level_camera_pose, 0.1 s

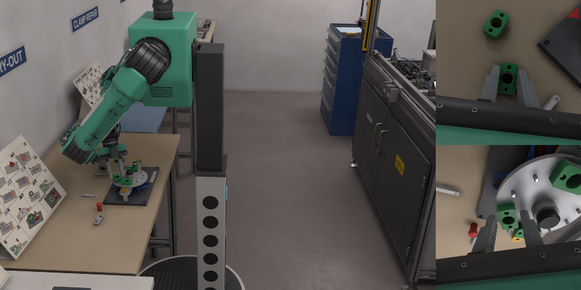R -407 921 1650, 16 94 -30, 89 -1 46, 35. L -510 989 1866, 53 76 37, 57 0 -82, 25. Base. Camera 1009, 0 43 90, 100 -1 0
R398730662516594470589499546035 L372747717553576537557500418025 B500500500

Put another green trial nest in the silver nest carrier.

R398724664516594470589500546035 L372747717553576537557500418000
